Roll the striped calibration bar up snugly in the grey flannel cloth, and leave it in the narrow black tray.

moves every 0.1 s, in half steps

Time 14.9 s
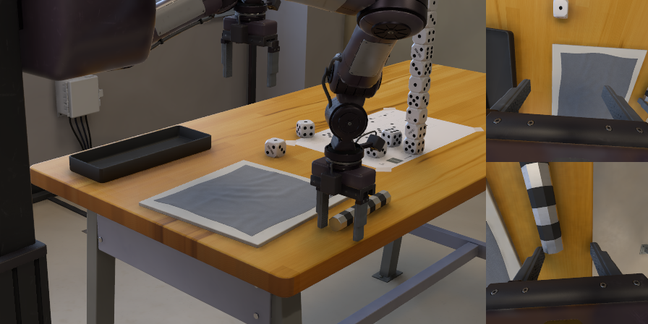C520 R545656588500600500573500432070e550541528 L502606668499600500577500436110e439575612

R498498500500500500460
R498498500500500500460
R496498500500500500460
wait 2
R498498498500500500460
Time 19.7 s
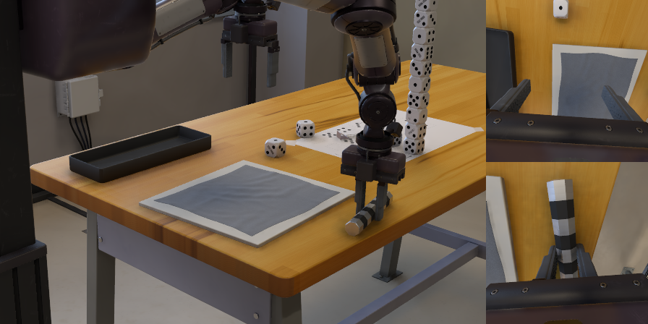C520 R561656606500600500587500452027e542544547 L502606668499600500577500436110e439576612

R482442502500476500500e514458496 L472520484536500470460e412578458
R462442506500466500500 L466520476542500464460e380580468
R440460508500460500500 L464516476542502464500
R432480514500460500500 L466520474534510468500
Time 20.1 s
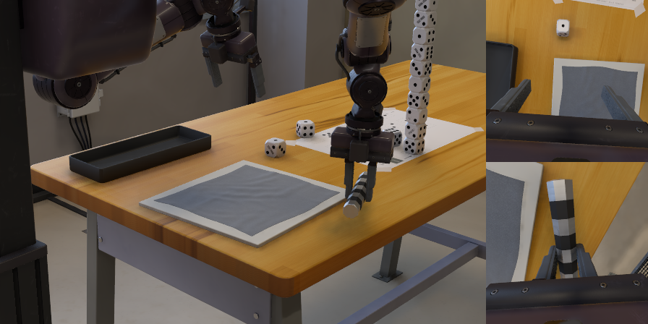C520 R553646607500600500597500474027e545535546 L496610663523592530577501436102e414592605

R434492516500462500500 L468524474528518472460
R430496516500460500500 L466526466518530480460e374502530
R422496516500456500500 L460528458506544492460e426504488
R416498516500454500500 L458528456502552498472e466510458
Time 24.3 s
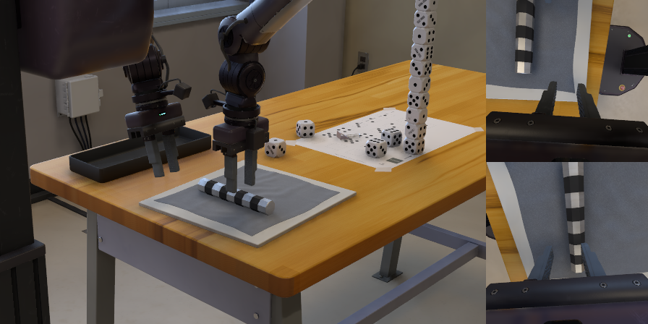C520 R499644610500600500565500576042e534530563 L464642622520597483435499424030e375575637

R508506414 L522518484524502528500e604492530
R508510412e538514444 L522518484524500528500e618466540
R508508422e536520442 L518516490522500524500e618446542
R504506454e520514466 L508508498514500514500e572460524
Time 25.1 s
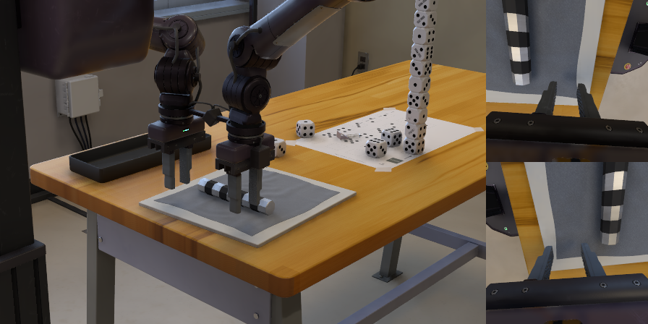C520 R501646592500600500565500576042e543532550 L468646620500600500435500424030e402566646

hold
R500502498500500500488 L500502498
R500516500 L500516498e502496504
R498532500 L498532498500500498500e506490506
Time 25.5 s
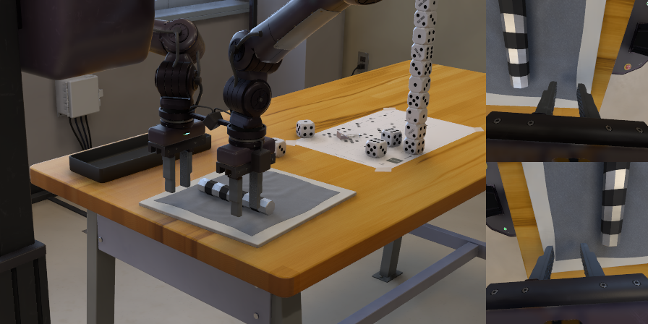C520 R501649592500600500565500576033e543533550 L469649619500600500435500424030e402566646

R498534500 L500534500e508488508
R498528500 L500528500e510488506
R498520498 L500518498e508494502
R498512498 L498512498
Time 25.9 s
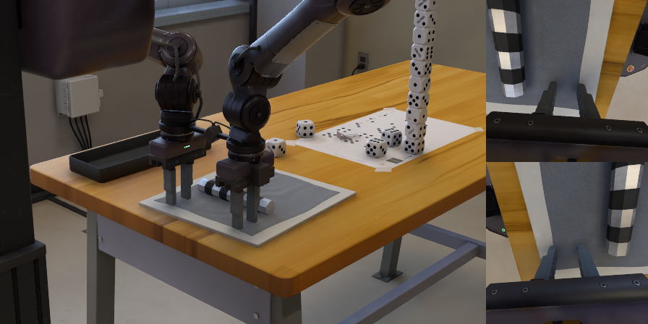C520 R501655592500600500565500576030e541537552 L469655620500600500435500424030e403564647

R500506498 L498506498
L498502498
hold
hold
R500504498500498500496 L498502498500500500496
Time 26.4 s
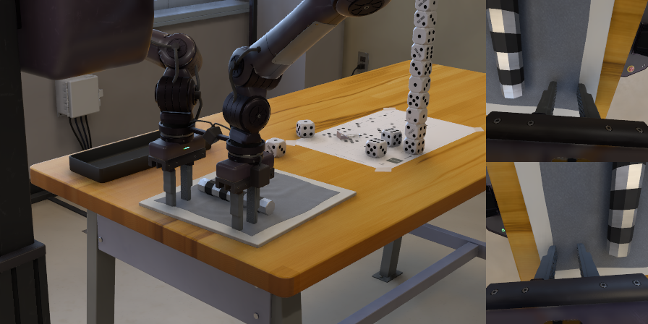C520 R501655592500600500565500576030e541537552 L469655619500600500435500424030e403564647

L498504498
hold
L500504500500500500496
R500504498500500500496 L500504500
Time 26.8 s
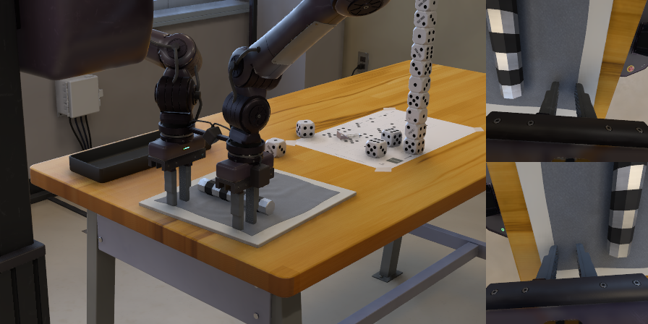C520 R501655592500600500564500577023e541537552 L469655619500600500435500424023e403564647

L500504500500500500496
R500504500500502500496
L498504500500500500496
R500504498500500500496
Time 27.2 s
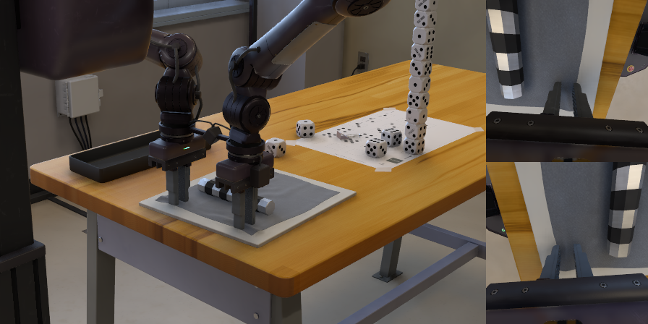C520 R501655592500600500565500576016e541538552 L469655619500600500435500424016e404564647

L498504500500500500496
R500504498500500500496
L498504498500500500497
R500504498500500500497
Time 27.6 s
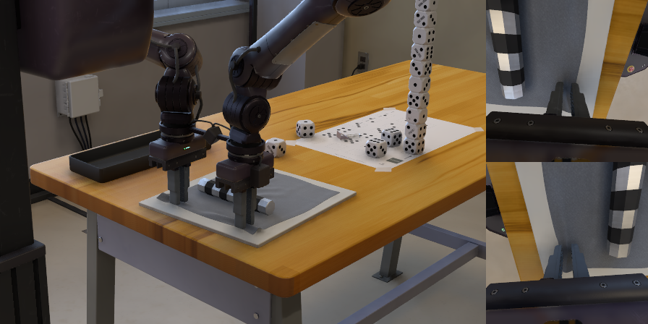C520 R501655592500600500565500576010e541538552 L469655619501600500435500424011e403564647

L496504498500500500497
R500504498500500500497
L496504498500500502497
R500504498500500498497
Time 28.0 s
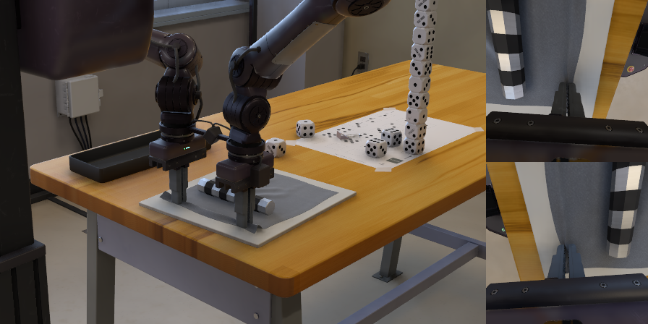C520 R501655592500600500565500576002e541538552 L469655619500600500435500424002e404564647

hold
L496504500500500500500
hold
R502500498 L498500500
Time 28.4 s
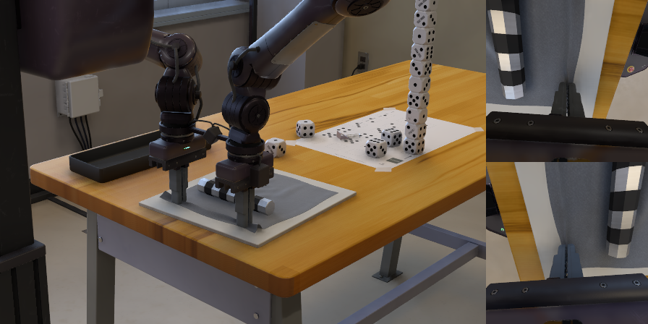C520 R501655592500600500565500576002e541538552 L469655619501600500435500424002e403564647

R506482504500500500506 L502482506
R512462512 L508460514e514474514
R518454520498500502500 L516452520498500502500e528454522
R524458526496500504500 L524458526496500504500e540446520
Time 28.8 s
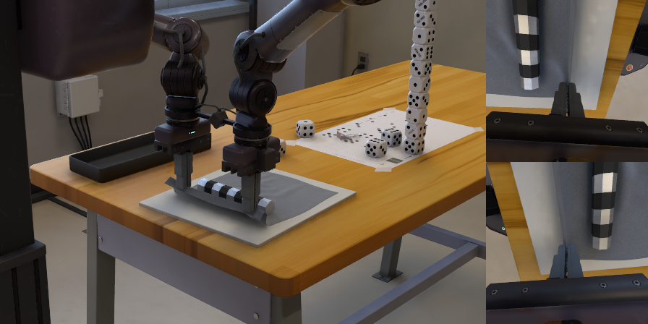C520 R504648596499600499564502577002e542533551 L472647623500600499435499424002e406559650

R532470534492500506500 L532472536492500508500e548448512
R536484542488500510500 L536484542490500510500e556450504
R538494542488500510500 L536494544488500510500e560460496
R534500538488500510500 L534500540488500510500e560470488
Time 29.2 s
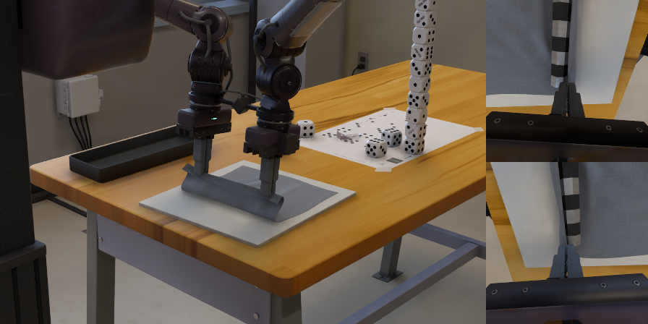C520 R513645606492599490564513576002e540531555 L480645633492599490436487425002e417548652

R528510532488500510500 L528510532488500510500e564478480
R524520526488500508500 L522518526490500510500e566492470
R520524520490500508500 L518524524490500510500e564500462
R516522518492500508500 L516524520492500508500e562506458
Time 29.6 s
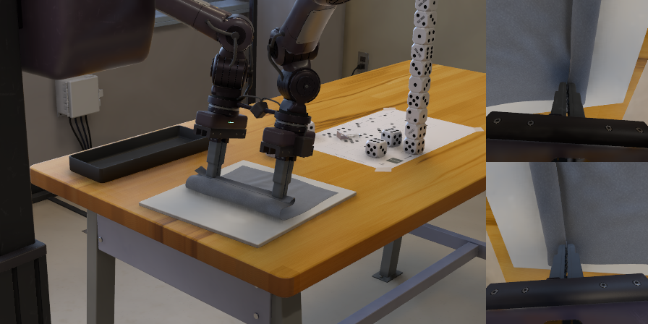C520 R518649612484597482562524574002e533535563 L485649639485597481437476426002e430545646

R508514510 L510512512496500504500
R502504502498500500500
hold
hold
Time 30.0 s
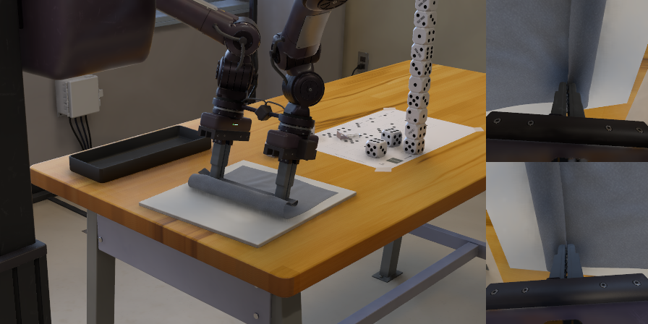C520 R519650613483597480562526574002e529538566 L486650640484597480437474427002e434546643

hold
R500498498
hold
L494500498
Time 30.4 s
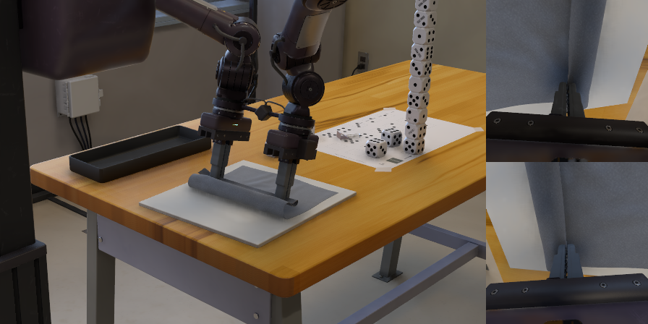C520 R519650613483597480562526574002e529538566 L486650640484597480437474427002e434546643

hold
hold
L496498498
hold
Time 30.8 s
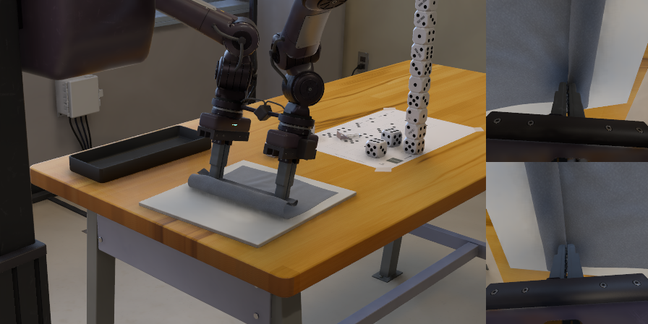C520 R519650613483597480562526574002e529537566 L486650640484597480437474427002e434546643

R500500498500500500528 L498500500500500500528
R500504498 L498502500
R502504500 L500504502
R504504504502500498500 L502506504502500500500
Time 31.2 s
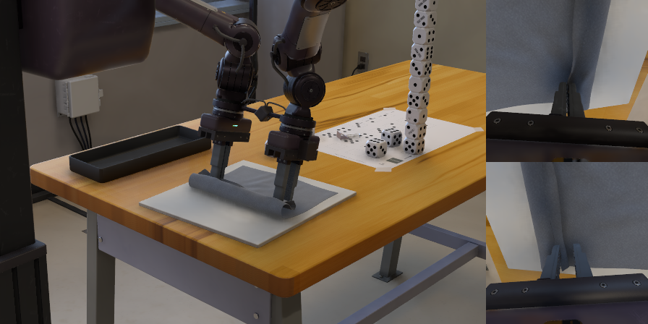C520 R519651614483597480562526574026e529538567 L487651641484597480437474427002e435546643

R506506508504500496500 L506506508504500498500
R510506510506500496500 L510504512506500496500
R518502520510500492500 L516502520510500492500
R528498532514500486500 L526498530514500486500
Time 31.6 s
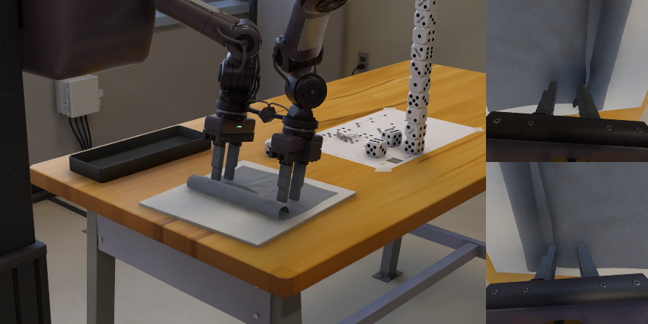C520 R523653618488598486563518575030e528539567 L490652645488598486436482425030e435547642

R540490546516500484500 L538490544516500484500
R550482560516500486500 L550482560516500486500
R558478566514500490500 L556478566514500488500
R558476566510500492500 L556476564512500490500
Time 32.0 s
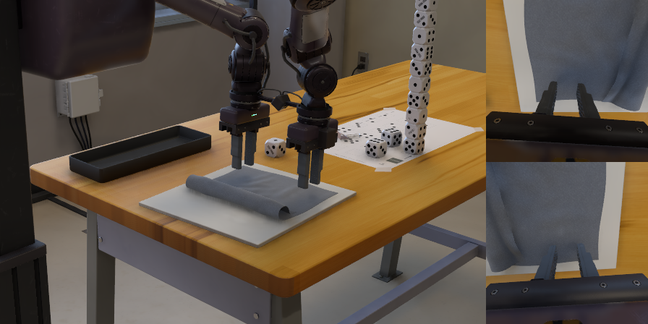C520 R535649632497600497564504576030e525538570 L502649659498600497435496424030e439545640

R548478554508500492500 L548478552508500494500
R522484526 L524484526504500496500e544506450
R502494502
hold
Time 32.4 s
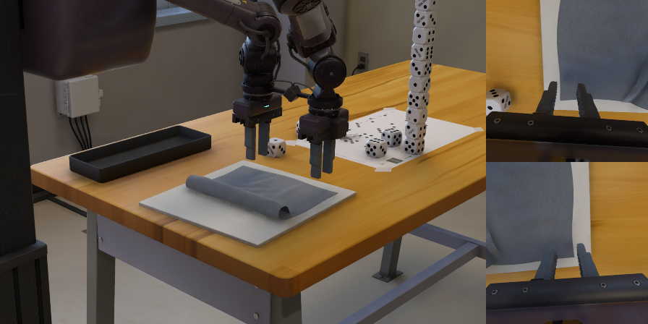C520 R540647638500600500564501576030e518540574 L507647664500600500435500424030e447545632

hold
hold
hold
R496498492
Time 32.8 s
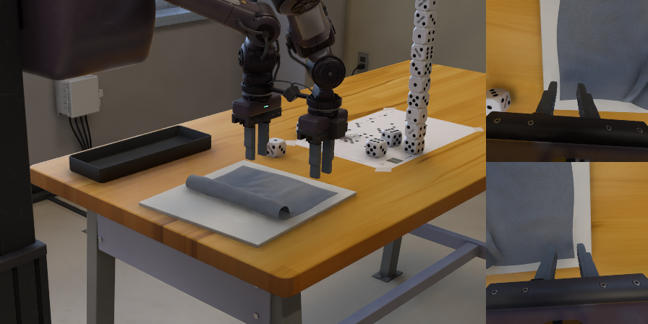C520 R540647638500600499564500576030e518541574 L507647665500600500435500424030e447545632

R494496490
hold
hold
hold
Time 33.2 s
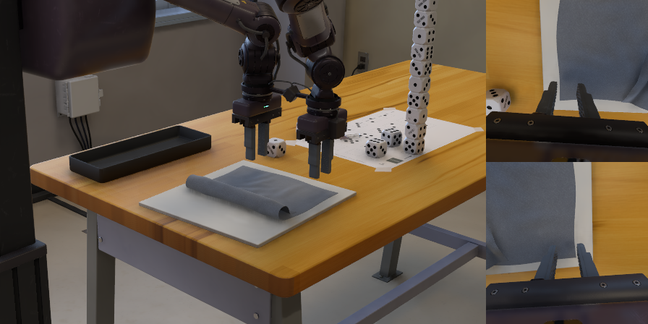C520 R539647637500600500565500576030e519540573 L507647664500600500435500424030e447545632

R494516490 L488514492
R492532486502502500500 L484530488502500500500
R492534488 L484532488
R496526492 L488524492
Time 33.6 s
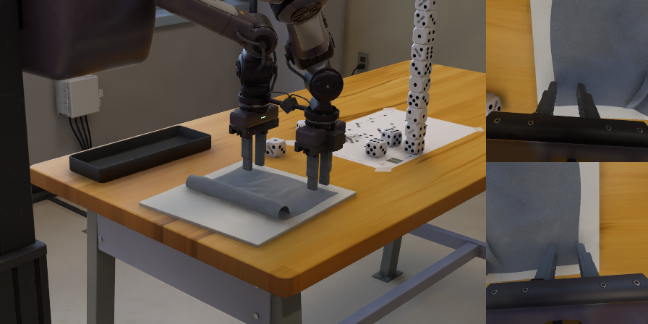C520 R538653636500600500565500576030e519544573 L506653663500600500435500424030e447548631

R496518494 L490518492
R496510494 L492510494
R496504494 L492504496
hold
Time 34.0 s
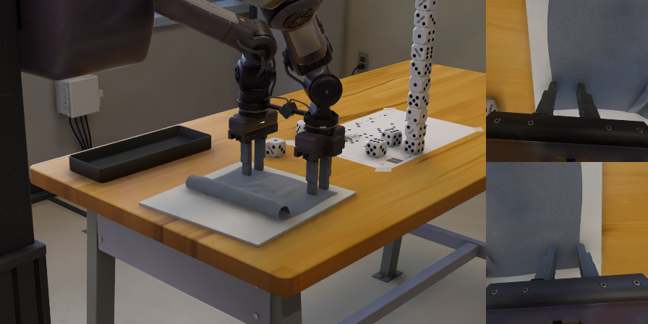C520 R538655636500600501565499576030e516547574 L505655663501600501435501424030e448551627

hold
R496504494500500500496 L492502496500500502496
hold
L492502494500500500500
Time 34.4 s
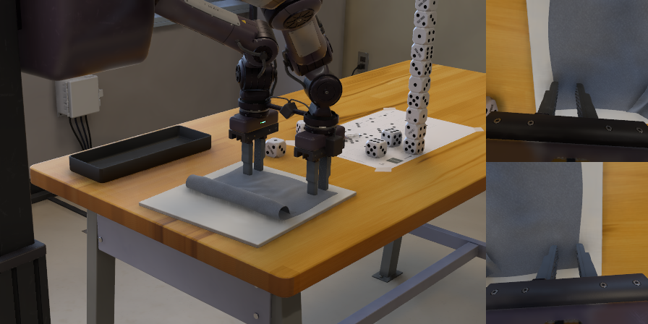C520 R538655636500600501565500576026e516547574 L506655663500600501435501424026e449552625

R496504496500500500496 L492502494500500500496
hold
R496504496500500500496 L492502494498500500496
hold
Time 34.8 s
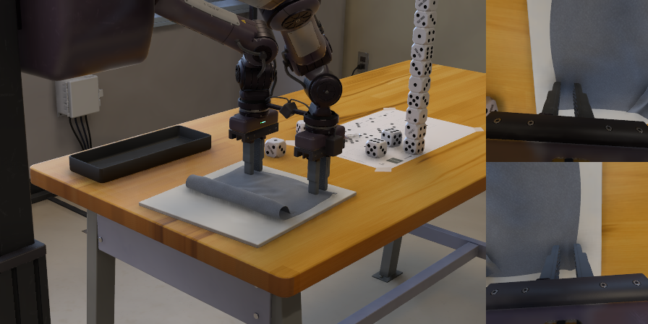C520 R538655636500600500565500576020e515547574 L506655663500600500435500424018e449552625

R496504494500498500496 L490502492500500500496
Le498502502
R496504494500500500496 L490502494500500502496e502502494
Le502504494
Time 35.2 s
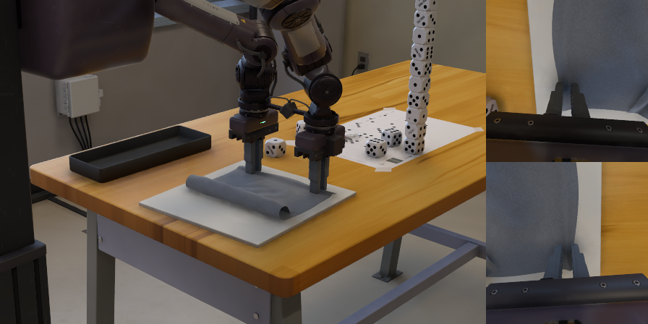C520 R539655636500600501565499576013e515547574 L506655663500600501435501424011e449551626

R494504492500500500497 L490502492498500500497
L490502492498500500500
R496504494500500500497 L490502494500502502497
hold
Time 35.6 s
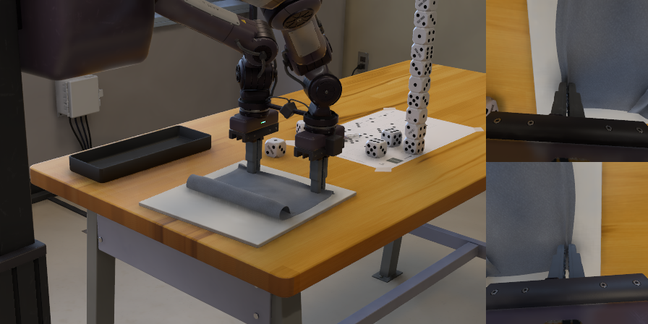C520 R538655636500600501565499576005e516547574 L506655663500600501435501424002e449551626

R496504492500500500497
hold
hold
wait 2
R492482486498502502506e516492492 L484482488e476474548
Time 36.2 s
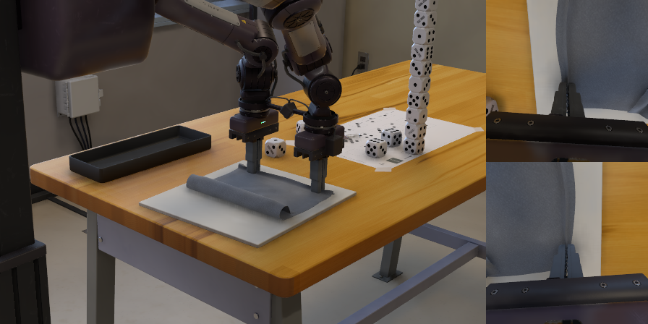C520 R538655636500600501565499576002e516547574 L506655663500600501435501424002e449551625

R488458482e542472480 L482458484e456450578
R490440486500500500500e548460476 L484438488e460448566
R482430476 L478430478
R474418466 L470420468
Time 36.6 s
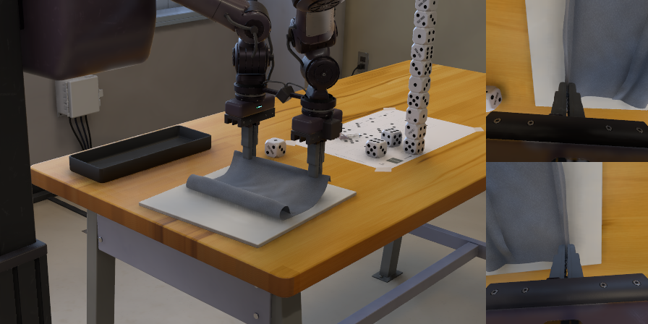C520 R536644633500600501565500576002e529537567 L503644660500600501435501424002e438539642

R466416458 L462418460
R460422450500500500500 L458424454
R452436442502500498500 L452438446502500498500
R446450436504500496500e532468454 L446450440504498496500e448472530
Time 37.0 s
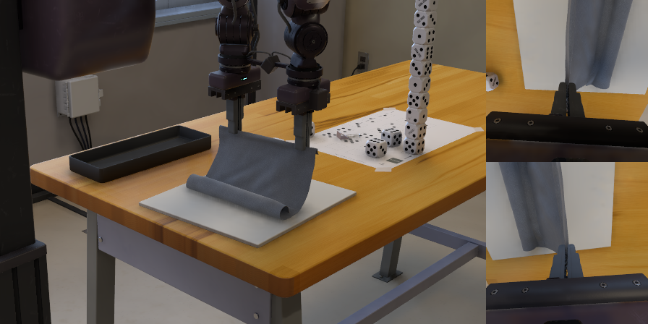C520 R527627623501600502565498576002e541526555 L494627650501600502435502424002e425530653

R442466432506500494500 L442464436506498494500
R440478428508500492500 L438478432508500494500
R440494428510500490500 L438496432510502492500
R440510430512500488500 L440510432514500490500
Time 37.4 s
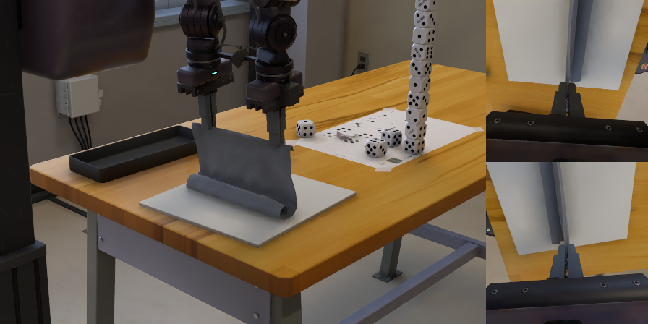C520 R514622608507599510565488575002e546523545 L482622635507599509435511425002e413528657

R444530432512500488500e502518490 L442528436514500488500
R448544438514500488500e498526500 L446542440514500488500
R452556446516500486500 L452554448516500488500
R460568452516500486500 L460568456516500486500
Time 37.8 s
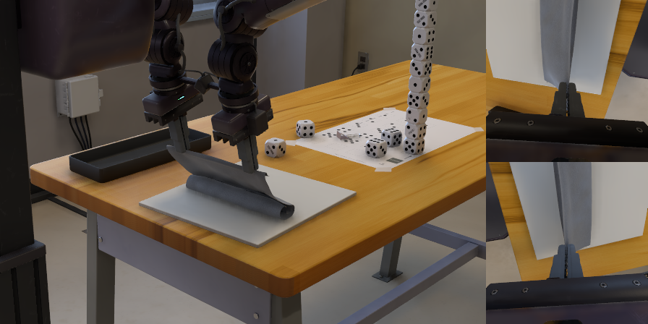C520 R503631594517596521563473573002e546530544 L470631622517596520437526427002e411534657

R470576464514500488500 L470574466514500488500
R480576476510500490500e482554514 L478574476512500492500
R490570486506500492500e484540516 L488568488508500494500
R496560494e486530510 L496560498
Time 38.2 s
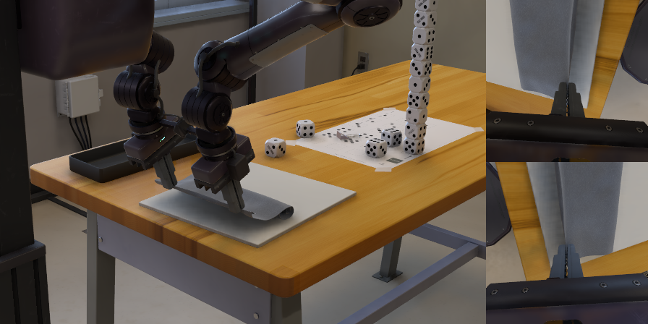C520 R498647588524593528560463570002e543541547 L465647616524593528440537429002e413546654

R500540498 L498540502
R502516500 L498516500502502500500
hold
L500500502
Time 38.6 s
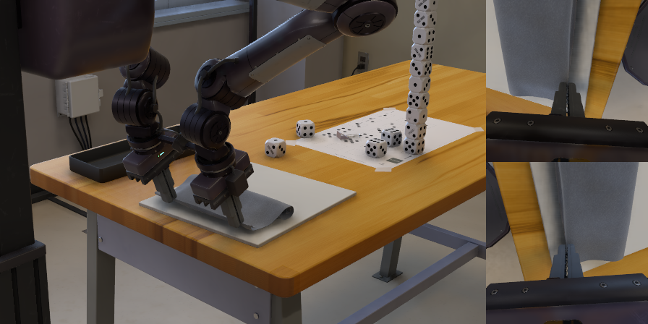C520 R498652588524593529560463570002e542544547 L465652616525593529440538430002e413548653

R502500500500500500540 L500500502500500500540
R500500500500500500540 L500500502500500500540
R500500498500500498540 L500498502500500500540
R500500498500500498540 L498498500500500500540
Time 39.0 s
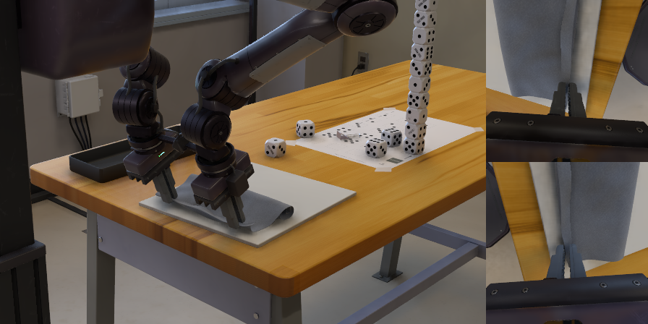C520 R498652588525593529560462570015e542544547 L465652617524593529440538430011e413547653

R498500500500500500540 L500498498500500500540
R498498500500500500531 L500500498500500500534
hold
hold
